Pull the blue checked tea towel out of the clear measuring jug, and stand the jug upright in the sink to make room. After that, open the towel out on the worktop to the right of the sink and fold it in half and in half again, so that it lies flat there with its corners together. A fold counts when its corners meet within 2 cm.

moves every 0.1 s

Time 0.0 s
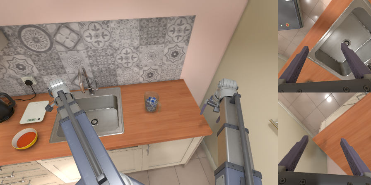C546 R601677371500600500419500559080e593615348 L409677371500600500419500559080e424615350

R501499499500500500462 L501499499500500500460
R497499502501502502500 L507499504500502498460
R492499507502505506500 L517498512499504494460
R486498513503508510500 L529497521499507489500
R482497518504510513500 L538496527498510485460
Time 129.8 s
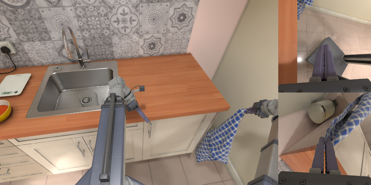C546 R651668376501585553452547426003e634615324 L513661354559574469516452414000e477615349

hold
hold
hold
hold
hold
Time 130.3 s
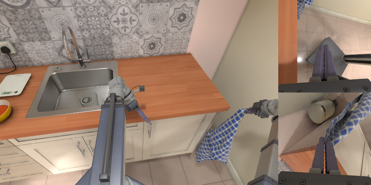C546 R651668376501585553452547426003e634615324 L513661354559574469516452414000e477615349

hold
hold
hold
hold
hold
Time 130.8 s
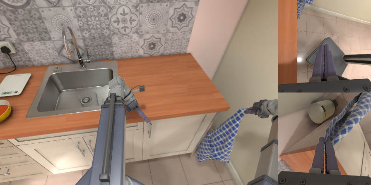C546 R651668376501585553452547426003e634615324 L513661354559574469516452414000e477615349

hold
hold
hold
hold
hold
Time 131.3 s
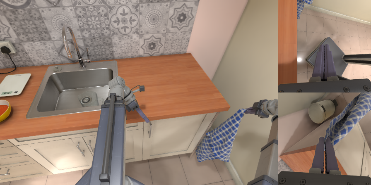C546 R651668376501585553452547426003e634615324 L513661354559574469516452414000e477615349

hold
hold
hold
hold
hold
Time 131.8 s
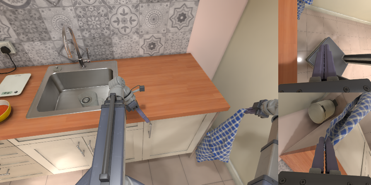C546 R651668376501585553452547426003e634615324 L513661354559574469516452414000e477615349

hold
hold
hold
hold
hold
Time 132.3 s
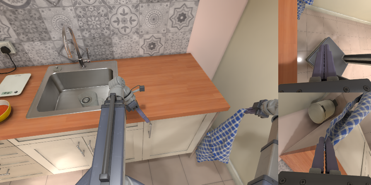C546 R651668376501585553452547426003e634615324 L513661354559574469516452414000e477615349

hold
hold
hold
hold
hold
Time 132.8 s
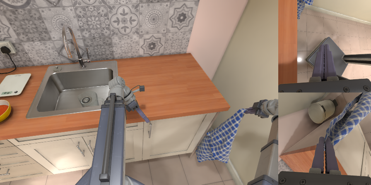C546 R651668376501585553452547426003e634615324 L513661354559574469516452414000e477615349

hold
hold
hold
hold
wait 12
R495498497501503503500 L498499501501501499540
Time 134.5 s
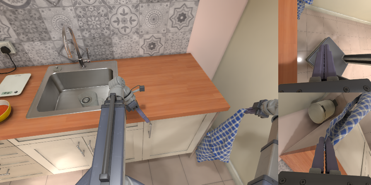C546 R651668376501585553452546426003e634615324 L513661354559574469516452414000e477615349

R490497493502506507500 L497498502502501498540
R485496489502510512500 L495497504504502497540
R482495487502512515500 L495497504505502496540
R480495487502513516500 L494497505505502496540
R480495487501513516500 L494497505505502497537
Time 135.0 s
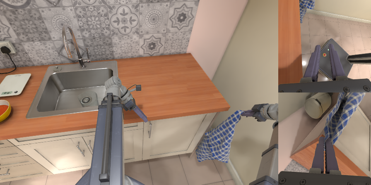C546 R643666371493582556432537437003e631615317 L510660356562573472511456411020e474615349

R480495487501512516500 L494497505505502497500
R480495487500512517500 L494497505505502497500
R480495488500512517500 L494497505505503497500
R479495488499512517500 L494497505505503497500
R478495488498512517500 L495497505505502497500
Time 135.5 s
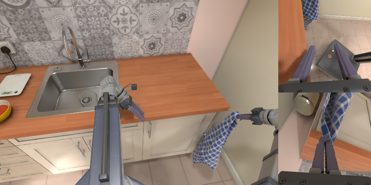C546 R632664364481579559411511456003e627615309 L507659359566571476504465406048e470615350

R477495489498512516500 L495497504505502497500
R476495490497512516500 L494497504505502497500
R476495490497512517500 L494497505505502497500
R476495491496512517500 L494497505505503497500
R475495491496512516500 L494498505506503497500
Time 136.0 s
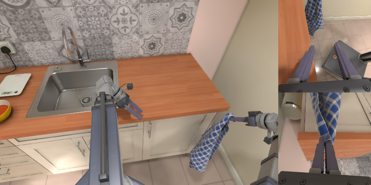C546 R619662359472575559404482477003e621615304 L504658362569570479498473404048e466615350

R474495491495511516500 L494498505506503498500
R474495491495512516500 L494498505506502498500
R474495492495512516500 L494498505505502498500
R473495492494512516500 L494498505505503498500
R472495492494511516500 L494497506506503497500
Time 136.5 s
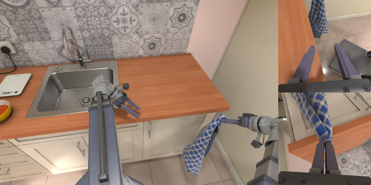C546 R607660355464572559410457498003e613615299 L501658364570569483493482402048e462615351

R472495493494511516500 L495497506506503497500
R472495493493512516500 L495498505506503498500
R471495493493512516500 L494499505506503499500
R470494493493512515500 L493499506506503498500
R469494494493512515500 L494498506506503498500
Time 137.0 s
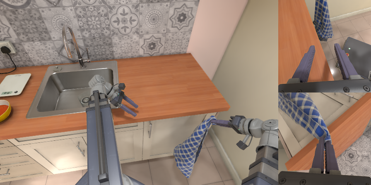C546 R591658352457569559428434524003e604615295 L497657368572568486487494401048e459615352

R467494495493512515500 L494498506506503498500
R466494496493512515500 L494499505507503499500
R463494498493512515500 L494499506507503499500
R460493500493512516500 L494498506507503499500
R456493503493511516500 L494498506506503498500
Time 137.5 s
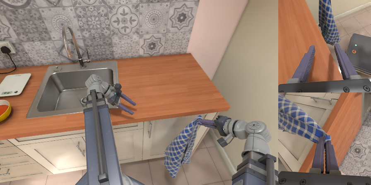C546 R572655351452564560455424546003e591615292 L494657371574567490481506402048e456615353

R451493507493511515500 L494498506506504499500
R448493515494510513500 L494499506507504499500
R449494523496508511500 L494499506507503499500
R454495533496505508500 L494498506507503499500
R460497541497504506500 L494498506506504499500
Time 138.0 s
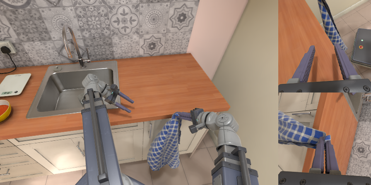C546 R548653360449561561476422558003e573615298 L491656374574566494476517404048e453615354

R468499549497503504500 L494499506506504499500
R473501553497503503500 L494499506506504499500
R479502555497502501500 L494499506507503499500
R483503555498501500500 L493499506507503499500
R486503556498501499500 L494499505507504500500
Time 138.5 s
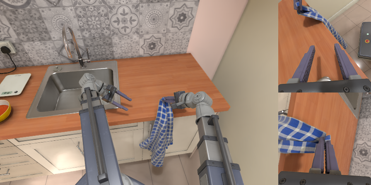C546 R534654389450563559481425564003e563615324 L487656377575566497470530409048e450615356

R488503557498501499500 L494499506507504500500
R490503557498502500500 L494499506506504500500
R491503558497503500500 L494498506506504499500
R493502558497504500500 L494498506507504499500
R494502559498504501500 L494498506507503500500
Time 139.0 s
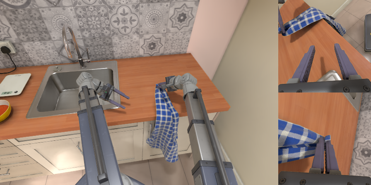C546 R529656419453567558483429568003e557615355 L484656380576566499464540416048e446615358

R495501559498504502500 L494499505507503500500
R497500555498504502500 L495499505506503500500
R498500535499503501500 L497498503504502500500
hold
R500498500
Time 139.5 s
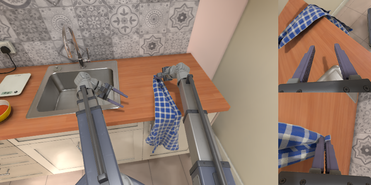C546 R527657437454568558488431571003e555615376 L482656382576565501461546420048e444615358

L501499499
hold
R501499512499502501500 L499499501501501500500
R502499535498504502500 L497498503504503500500
R505500553497506504500 L495498505506504500500
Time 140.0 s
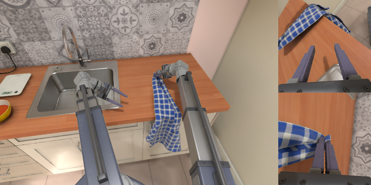C546 R527657446455568558492432573003e555615381 L481656383576565501459549423048e444615359

R512501559496508505500 L494499506507504500500
R524501553495511506500 L494499506507503500500
R536500544494513507500 L494498506507503500500
R547500531493514508500 L494498506507504501500
R556501518493514508500 L494498506506504501500
